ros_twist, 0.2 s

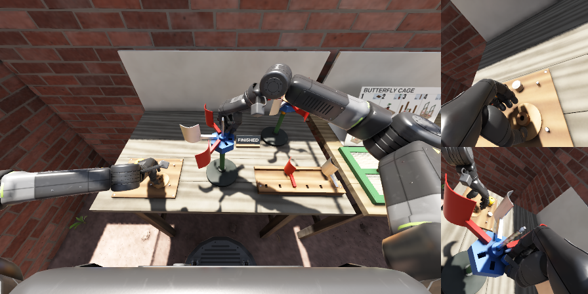R 461 -27 251, 1 5 -100, 37 93 5, 9, tips 15 33 125, 20 58 127, 3 56 125, -12 53 122, -28 51 109. L 380 270 54, 3 -9 -100, -94 -33 0, 46, tips 15 -16 124, 21 -77 125, 4 -77 126, -12 -78 122, -28 -80 109. Base. Head 0 50. Camera 69 1 617, 64 0 -77, 0 -100 0

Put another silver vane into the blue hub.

right_twist: {linear: {x: -0.003, y: -0.001, z: 0.014}, angular: {x: 0.00, y: 0.00, z: 0.00}}
right_gripper: {position: 0.013}
right_thumb: {thumb_x: -0.003, thumb_y: -0.010, thumb_z: -0.001}
right_index: {index_x: 0.000, index_y: 0.019, index_z: 0.000}
right_middle: {middle_x: 0.001, middle_y: 0.011, middle_z: 0.000}
right_ring: {ring_x: 0.001, ring_y: 0.010, ring_z: 0.001}
right_little: {little_x: 0.002, little_y: 0.016, little_z: 0.000}
left_twist: {linear: {x: 0.000, y: 0.000, z: 0.000}, angular: {x: 0.00, y: 0.00, z: 0.00}}
left_gripper: {position: 0.046}
left_thumb: {thumb_x: 0.000, thumb_y: 0.000, thumb_z: 0.000}
left_index: {index_x: 0.000, index_y: 0.000, index_z: 0.000}
left_middle: {middle_x: 0.000, middle_y: 0.000, middle_z: 0.000}
left_ring: {ring_x: 0.000, ring_y: 0.000, ring_z: 0.000}
left_little: {little_x: 0.000, little_y: 0.000, little_z: 0.000}
cmd_vel: {linear: {x: 0.000, y: 0.000}, angular: {z: 0.00}}
head: {pan: 0.00, tilt: 0.00}
